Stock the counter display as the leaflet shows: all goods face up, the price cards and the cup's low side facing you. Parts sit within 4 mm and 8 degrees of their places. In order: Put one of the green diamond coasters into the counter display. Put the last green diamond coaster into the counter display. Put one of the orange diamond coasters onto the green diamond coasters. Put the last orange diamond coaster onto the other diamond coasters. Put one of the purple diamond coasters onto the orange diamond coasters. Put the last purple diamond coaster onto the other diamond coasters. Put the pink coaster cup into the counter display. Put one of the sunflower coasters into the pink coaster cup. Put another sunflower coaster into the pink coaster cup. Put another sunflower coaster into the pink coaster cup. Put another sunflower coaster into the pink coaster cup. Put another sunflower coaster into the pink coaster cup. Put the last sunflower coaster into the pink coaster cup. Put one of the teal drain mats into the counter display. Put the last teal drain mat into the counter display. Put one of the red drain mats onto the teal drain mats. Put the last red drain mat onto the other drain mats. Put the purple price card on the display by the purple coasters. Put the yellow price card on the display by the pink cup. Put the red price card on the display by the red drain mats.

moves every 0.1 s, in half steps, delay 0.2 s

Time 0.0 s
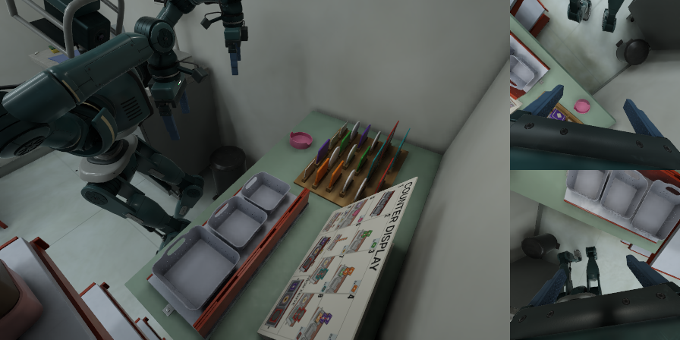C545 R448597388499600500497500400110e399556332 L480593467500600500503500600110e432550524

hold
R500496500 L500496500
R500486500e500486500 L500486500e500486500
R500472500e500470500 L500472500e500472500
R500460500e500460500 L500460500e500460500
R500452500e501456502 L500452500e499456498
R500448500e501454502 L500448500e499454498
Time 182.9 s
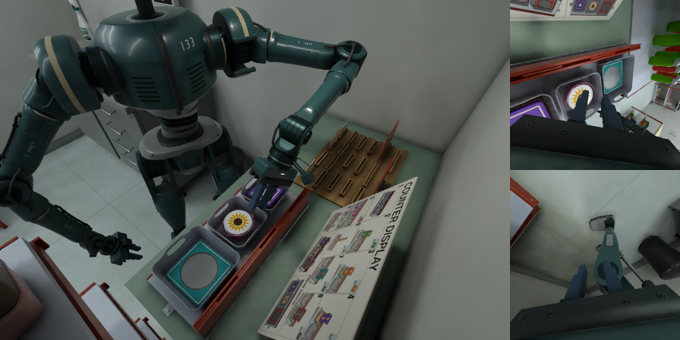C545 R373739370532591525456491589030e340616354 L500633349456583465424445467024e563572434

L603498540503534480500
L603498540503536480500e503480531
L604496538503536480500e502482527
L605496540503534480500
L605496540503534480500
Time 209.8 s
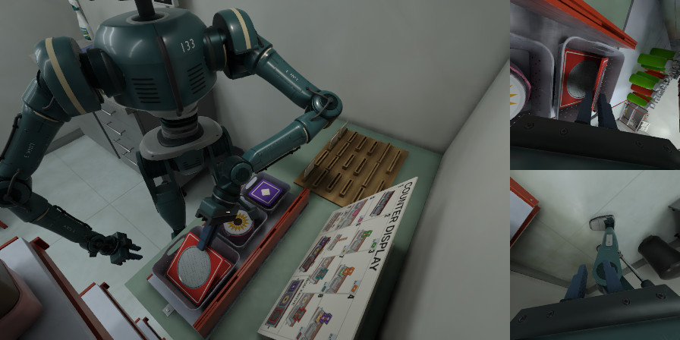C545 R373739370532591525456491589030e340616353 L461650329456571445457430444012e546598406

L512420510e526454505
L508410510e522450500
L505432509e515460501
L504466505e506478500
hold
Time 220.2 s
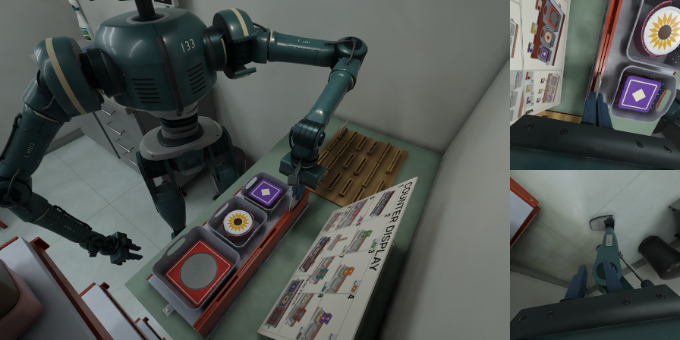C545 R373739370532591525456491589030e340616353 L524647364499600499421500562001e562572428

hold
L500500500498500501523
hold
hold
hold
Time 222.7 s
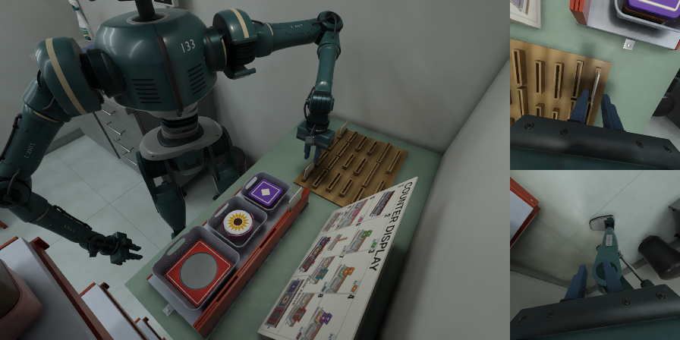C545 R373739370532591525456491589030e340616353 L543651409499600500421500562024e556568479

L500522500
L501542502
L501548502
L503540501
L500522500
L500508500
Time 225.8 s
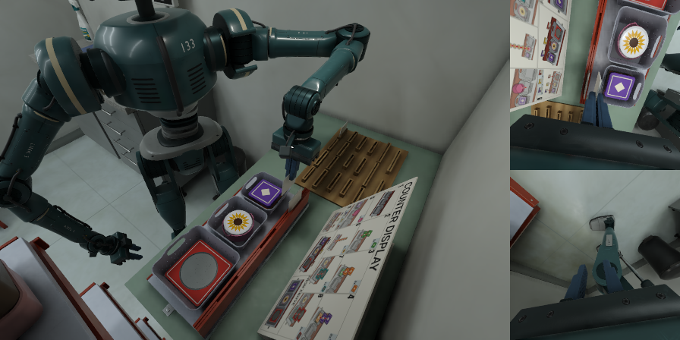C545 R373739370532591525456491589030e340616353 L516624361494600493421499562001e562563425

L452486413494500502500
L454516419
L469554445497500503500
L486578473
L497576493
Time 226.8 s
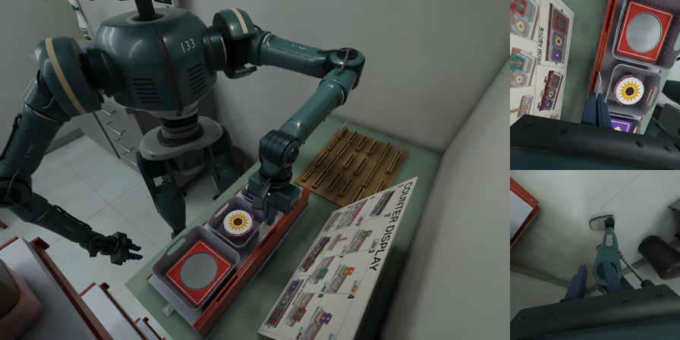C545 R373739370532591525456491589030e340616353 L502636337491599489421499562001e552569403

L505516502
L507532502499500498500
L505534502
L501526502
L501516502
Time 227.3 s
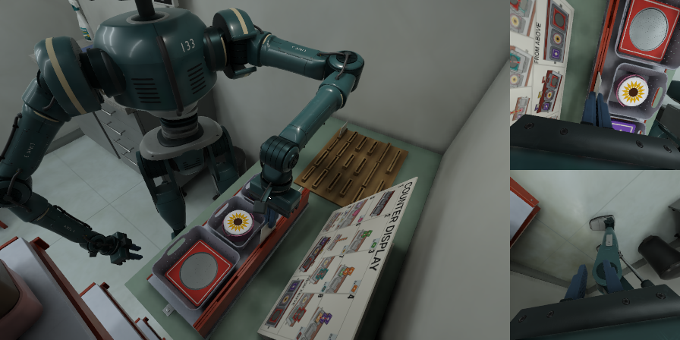C545 R373739370532591525456491589030e340616353 L503641337491599489421500562001e552572404

L501512504
L503510501504500499500
L499514498507500495500
L496518495513500489500
L495518493518500485500
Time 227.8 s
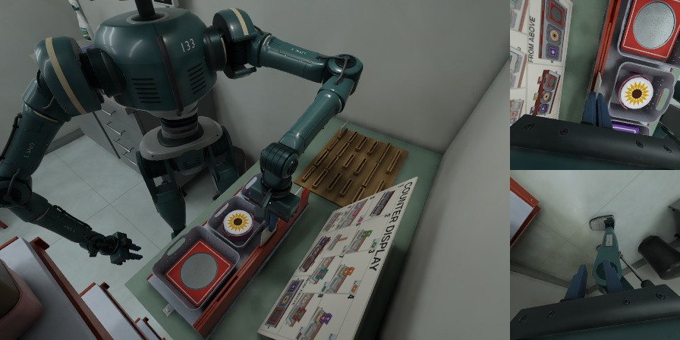C545 R373739370532591525456491589030e340616353 L503644337493599491421500562001e551573402

L496510495513500489500
L497502499505500496500
L500500500
hold
L499500498500500500523
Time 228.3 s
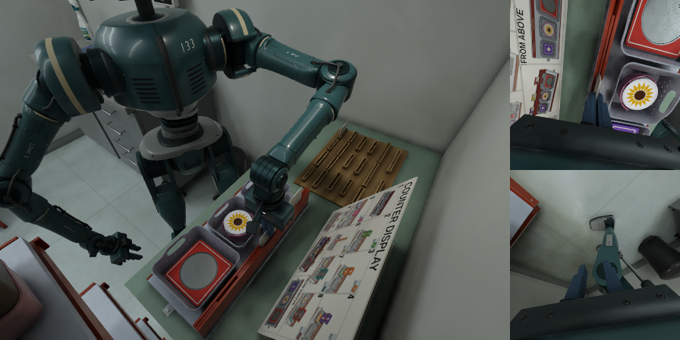C545 R373739370532591525456491589030e340616353 L503647337500600500421500562001e547573396

hold
hold
hold
hold
hold
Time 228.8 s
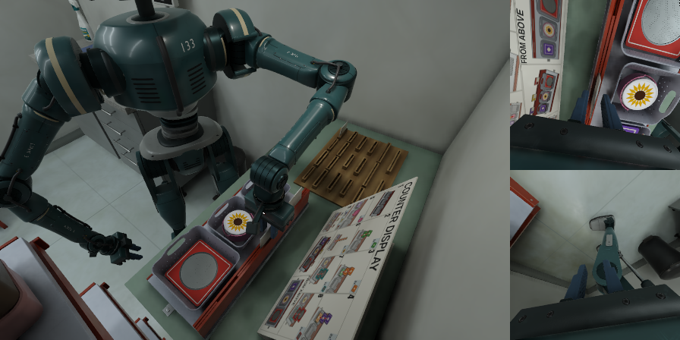C545 R373739370532591525456491589030e340616353 L503647336500600500421500562024e547573396

L501494502
L504470505
L509444514
L527444543e533466541
L546460570e551470573
L559484589e553482591
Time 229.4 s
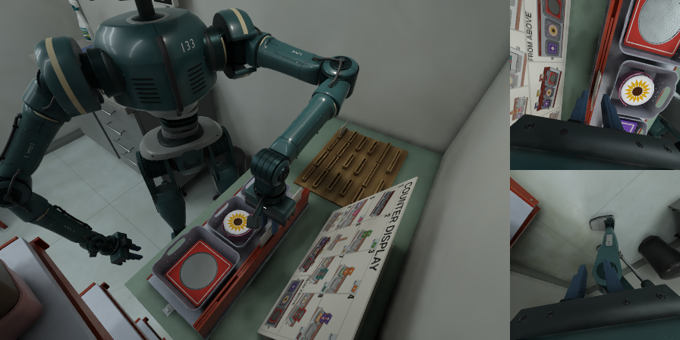C545 R373739370532591525456491589030e340616353 L504639339500600499421500562024e550569400

L561502594
L559508595
L559510595
L561510594
L562512596
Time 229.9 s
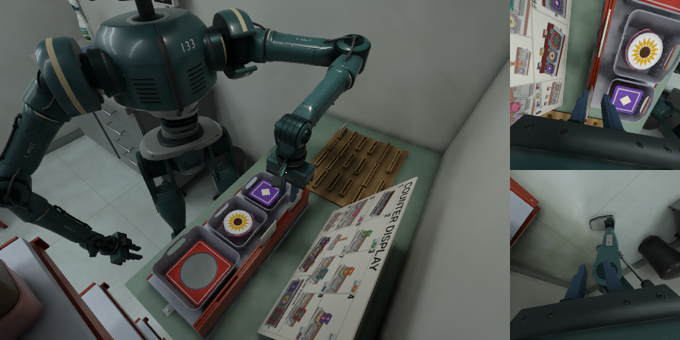C545 R373739370532591525456491589030e340616353 L519637362500600499421500562024e562567427

L562510596
L561508594
L561508593
L561510594
L561510594
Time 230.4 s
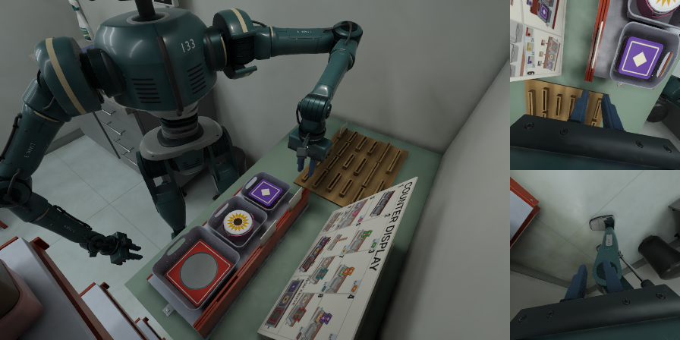C545 R373739370532591525456491589030e340616353 L536639387500600499421500562024e563567460

L561510594
L561510594
L561510594e447498591
Re499500498 L561508594e444502583
L561508593e443500571
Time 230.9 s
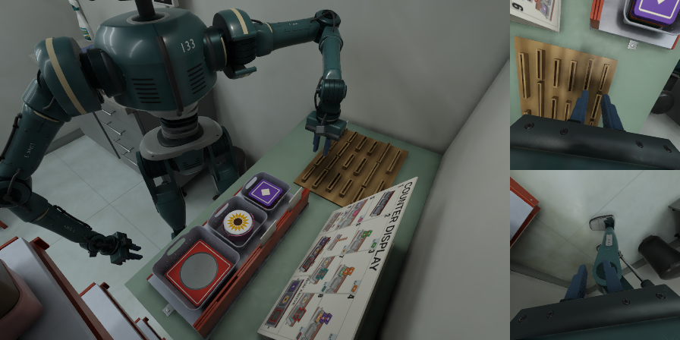C545 R373739370532591525456491589030e340616353 L552642412500600499421500562024e551566488

L561508594e445498559
L562510596e450498549
L561510594502500499500e455498540
L559510593e463498531
L561508594e466498528
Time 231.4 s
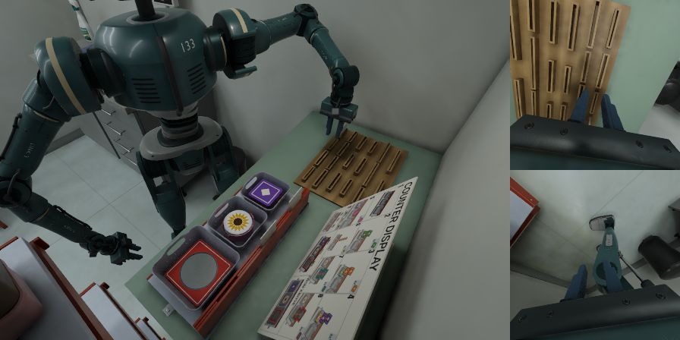C545 R373739370532591525456491589030e340616353 L569644437500600499421500562024e536566504

L561508594e475498520
L558510591e481500511
L553514583e491504505
L536526557e498506501
L520534531
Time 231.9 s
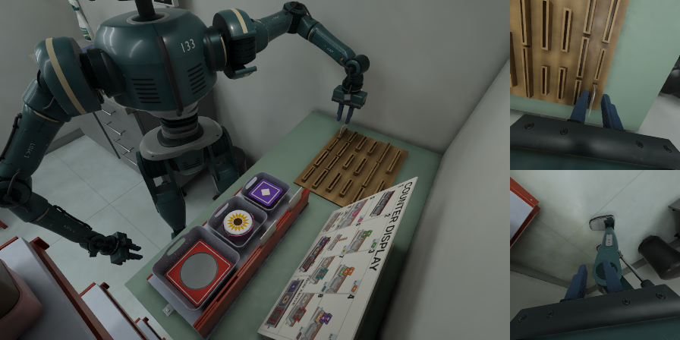C545 R373739370532591525456491589030e340616353 L585647462500600500421500562024e530566509

L508524510
L503510503
hold
hold
L499518498501500502500
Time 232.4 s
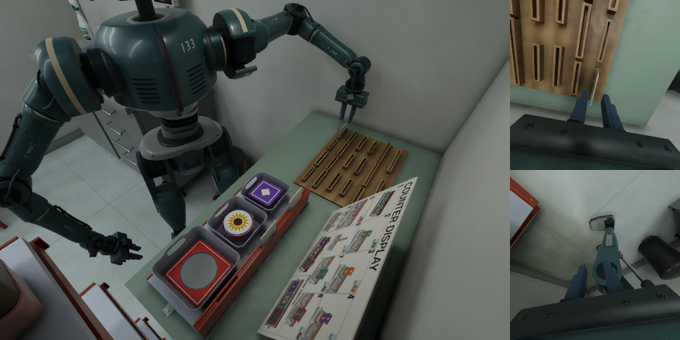C545 R373739370532591525456491589030e340616353 L589652468500600500421500562024e531567508

L500538496
L500544496
L501536497
L500520500
hold
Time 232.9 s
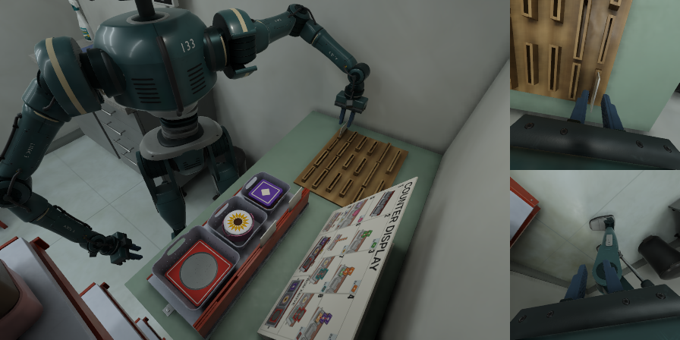C545 R373739370532591525456491589030e340616353 L589659468499600500421499562024e535568505

hold
hold
L500500500500500500476
hold
hold
hold
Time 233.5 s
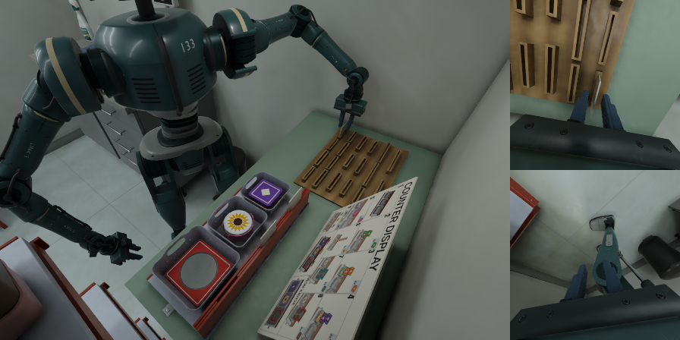C545 R373739370532591525456491589030e340616353 L589661468499600500421499562019e535568505

hold
hold
L499482498e488504509
L499452496
L487430483
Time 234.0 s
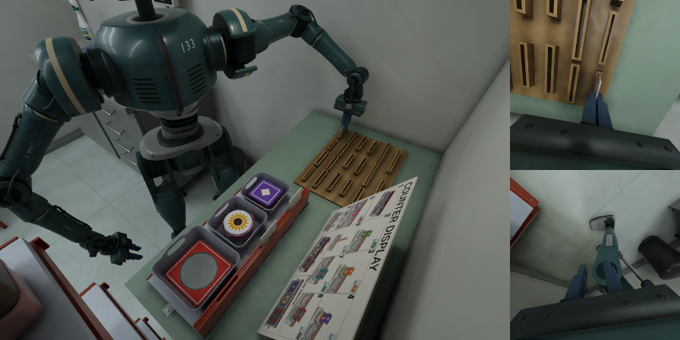C545 R373739370532591525456491589030e340616353 L589660468499600500421499562001e534568506

L469426458498500501500
L455438436e490492508
L446462418499500503500e504498499
L439480407e517500489
L436486404499500503500e525502482
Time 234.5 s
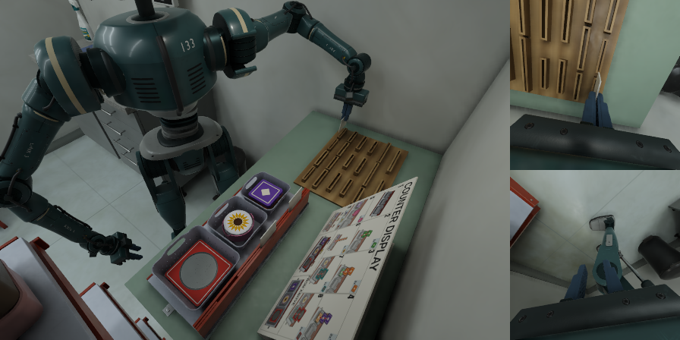C545 R373740371532591525456491589030e340616353 L582644457499600499421500562001e531566508

L437486406496500501500e529504476
L437486406496500501500e536504470
L437486406e545504460
L437486406499500503500
L436486404497500503500
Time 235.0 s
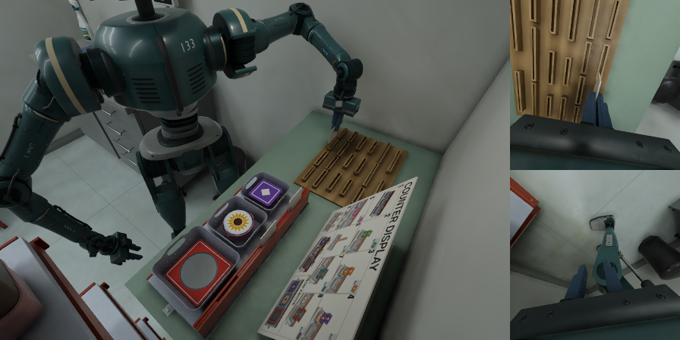C545 R373739370532591525456491589030e340616353 L565640433498600498421500562001e540567501

L435486407
L435486407496500501500
L437486406
L437486406497500503500
L437486406
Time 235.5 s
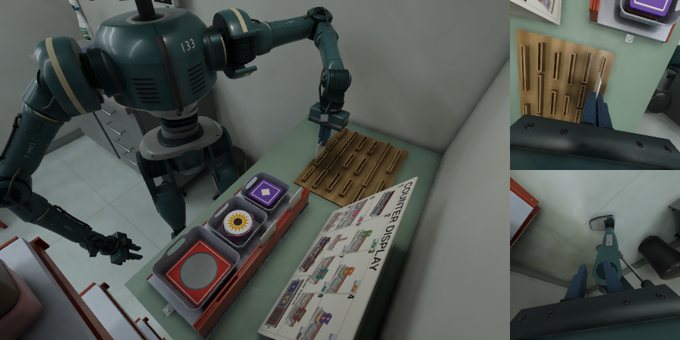C545 R373739370532591525456491589030e340616353 L548636408497600496421500562001e555567482

L437484406
L436484404496500501500e530492382
L437486406e520490382
L437486406496500501500e507490382
L437486406e500494380
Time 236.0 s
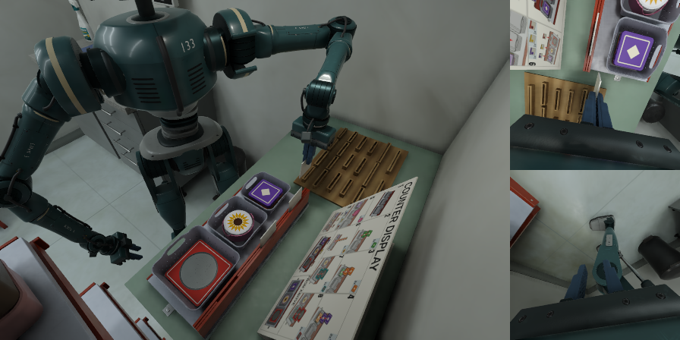C545 R373739370532591525456491589030e340616354 L531632383495600494421500562001e564566451

L437484406497502503500e489494386
L436486409e480494390
L437484406496500501500e472496393
L437484406e466494398
L437484406496500501500e456492401
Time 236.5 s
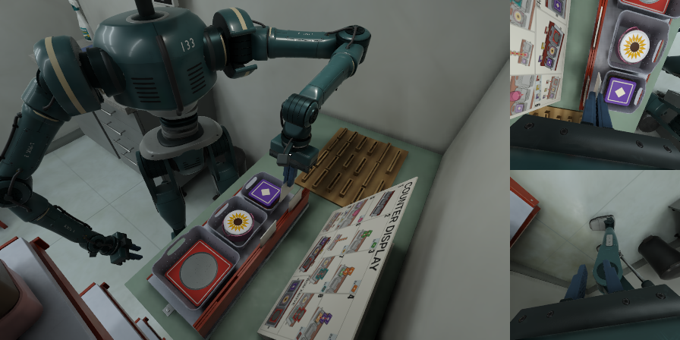C545 R373740371532591525456491589030e340616353 L514629358494600493422499562001e560564420

L437486406
L437484406
L437484406497500503500
L437486406
L437488406
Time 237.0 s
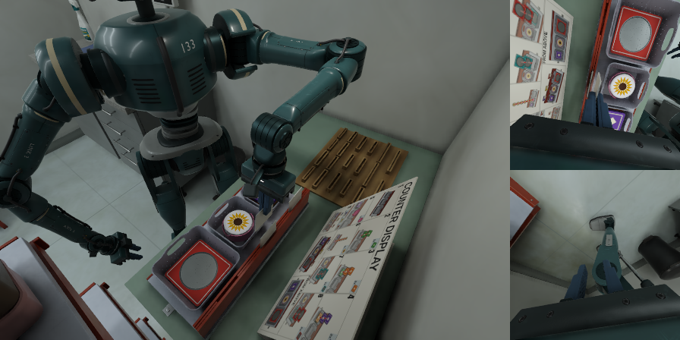C545 R373739370532591525456491589030e340616353 L497625333493599492422500562001e546563395

L437492406496500501500
L442510415
L454542430
L472562453
L487562477
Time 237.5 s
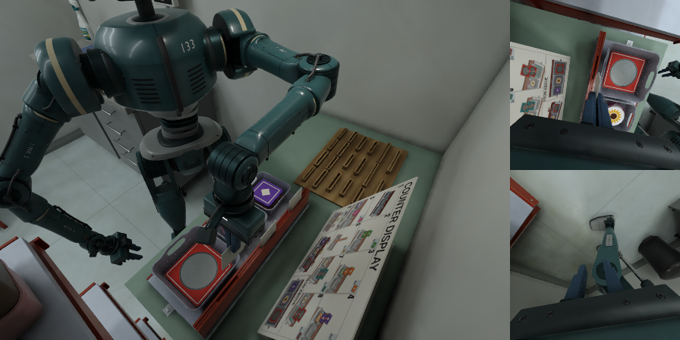C545 R373739370532591525456491589030e340616353 L480624310491599490422499562001e525566377

L499544492
hold
L502504499
hold
hold
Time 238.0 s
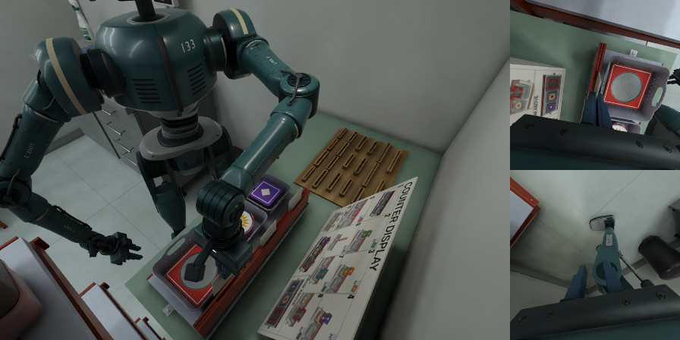C545 R373739370532591525456491589030e340616353 L477635305491599489422500562001e521571375

L504518500498500501500
L506536500499500503500
L504538500
L502528499
L501516502
L504510505
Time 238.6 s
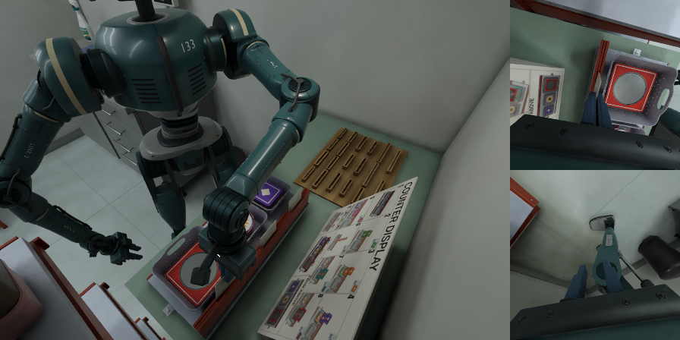C545 R373739370532591525456491589030e340616353 L478641305490599489422499562001e522575376

L501512504501500497500
L500516500506500493500
L499522496515500488500
L496520495520500486500
L497514497515500488500
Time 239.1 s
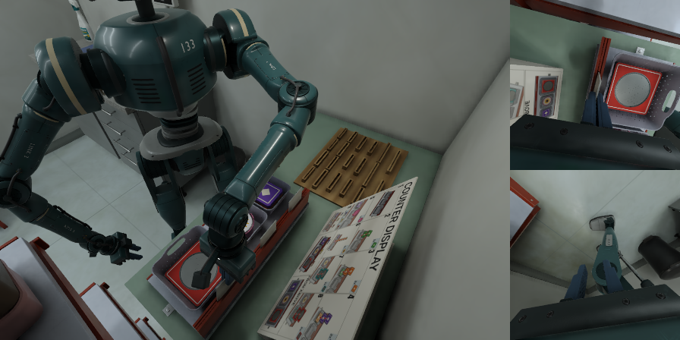C545 R373739370532591525456491589030e340616353 L478645305493599491422500562001e517576374

hold
hold
hold
L500500500
hold
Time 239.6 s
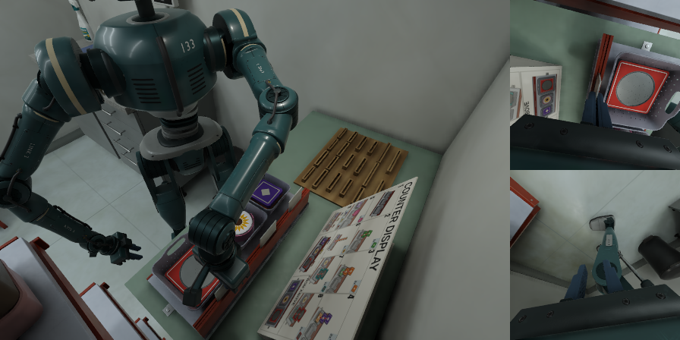C545 R373739370532591525456491589030e340616353 L477646304499600499422500562001e510576371

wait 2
L500502500500500500540
L500502500500500500540
L500504500501500502540
L500502500501500502540
L500500500500500500540
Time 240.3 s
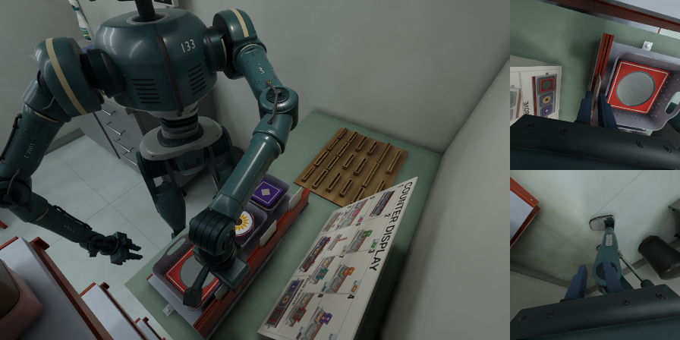C545 R373739370532591525456491589030e340616353 L477647304499600499422500562021e510577371

L500498500500500500540
L500500500500500500540
L502500499500500500540
L500500500500500500540
L500500500500500500540
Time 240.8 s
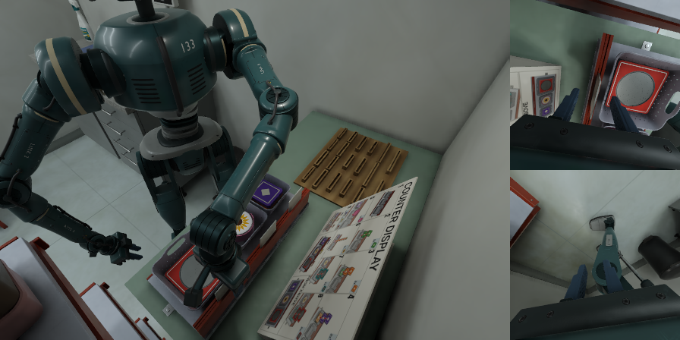C545 R373739370532591525456491589030e340616353 L477647304499600500422499562066e510577371

hold
hold
hold
hold
hold
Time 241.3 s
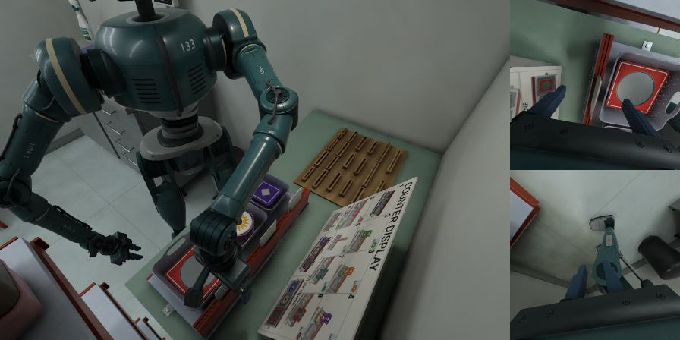C545 R373739370532591525456491589030e340616353 L478647304499600499422499562110e510577371

hold
L500490500
L500468500
L496444501
L488426509
L477418519
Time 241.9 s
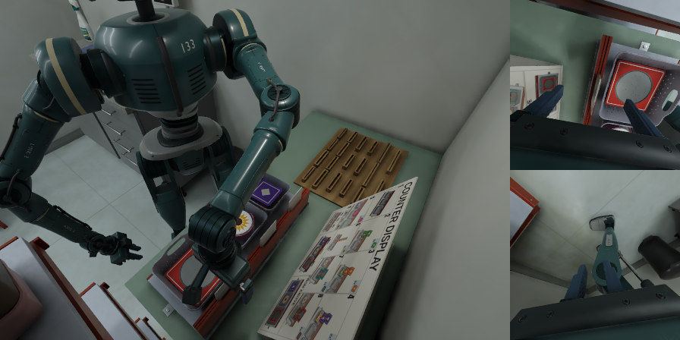C545 R373739370532591525456491589030e340616353 L477641304499600499422499562110e512573371

L463424531
L453434539
L451444540500500500500
L454456537
L464466529
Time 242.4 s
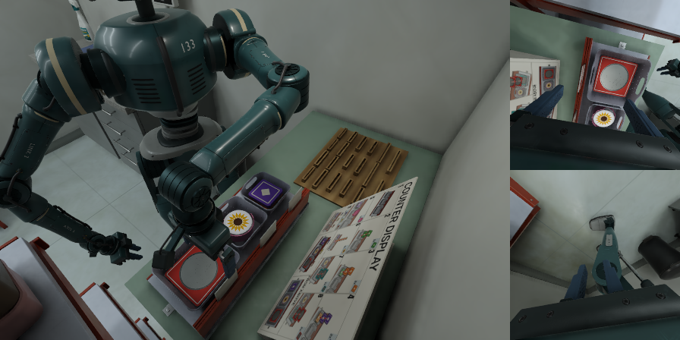C545 R373739370532591525456491589030e340616353 L468622312499600499422500562110e515563372

L475478520
L488490509
hold
hold
hold
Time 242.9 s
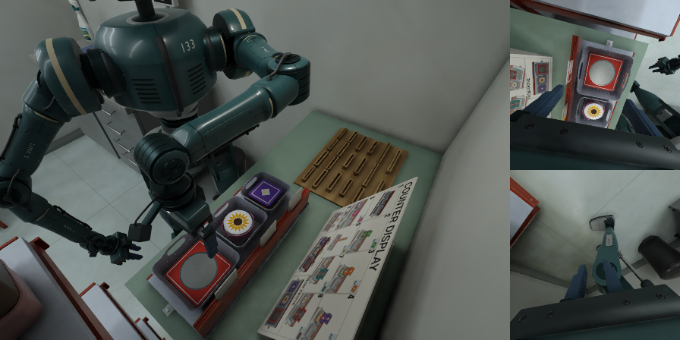C545 R373739370532591525456491589030e340616353 L462617317499600499422500562110e515560372

hold
hold
hold
hold
hold
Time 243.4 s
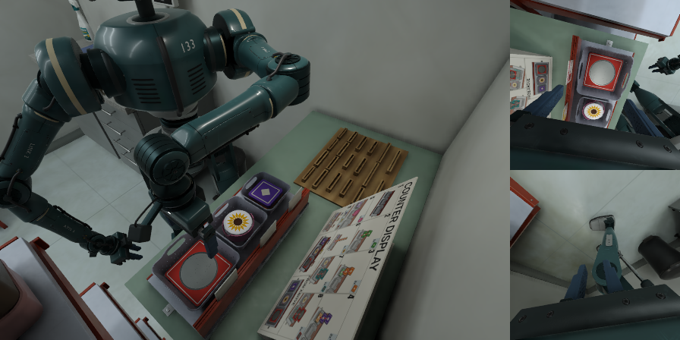C545 R373739370532591525456491589030e340616353 L462617317499600499422499562110e515560372

hold
hold
